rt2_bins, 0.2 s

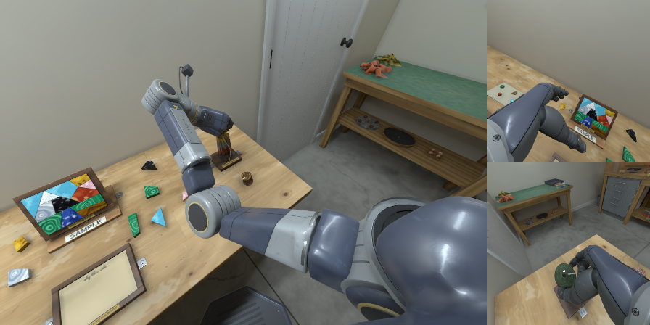R 631 -145 1007, 57 -28 -77, -56 -82 -11, 27, tips 15 18 124, 14 74 125, 6 45 63, -10 43 56, -22 42 51. L 361 422 1086, 66 -38 -64, -50 -87 0, 96, tips 15 12 123, 21 -106 124, 4 -106 125, -13 -107 122, -28 -104 102. Base. Head -21 48. Camera 107 -26 1395, 62 -24 -74, -36 -93 0

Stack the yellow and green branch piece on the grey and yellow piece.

0 128 128 116 128 128 128 224 128 128 128 128 128 128 128 128 128 128 128 128 128 128 128 128 128 128 128 128 128 0 128 128 128 128 128 128 128 128 128 128 128 128 128 128 128 128 128 128 128 128
